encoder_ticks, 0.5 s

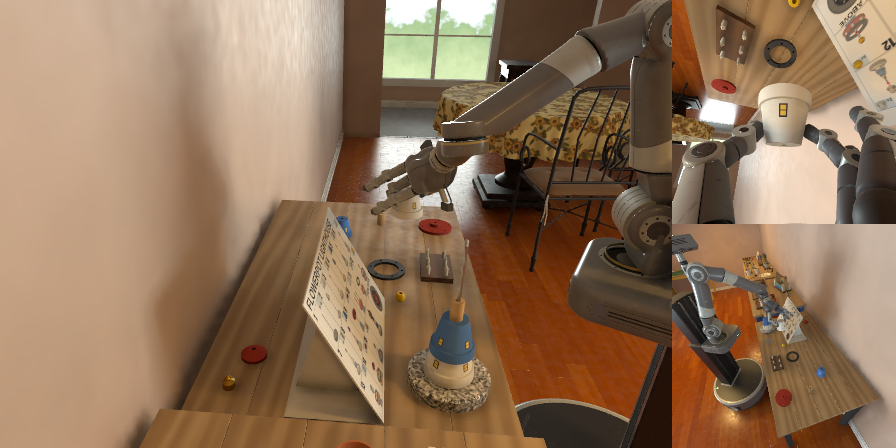R joints -21 7 17 120 -77 66 2, 557 144 298, 58 -42 -70, 59 81 0, 49, tips 0 -38 176, 30 94 176, 0 35 178, -30 100 175. Torso joints 644. Base. Camera 72 1185 759, 50 -75 -43, -83 -56 1
1804,2124,2245,3409,1171,2801,2073,49,0,-38,176,30,94,176,0,35,178,-30,100,175,644,0,0,2048

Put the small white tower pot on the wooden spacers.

1714,2079,2319,3350,1198,2984,1982,34,0,-25,173,30,95,176,0,17,173,-30,99,175,644,0,0,2048
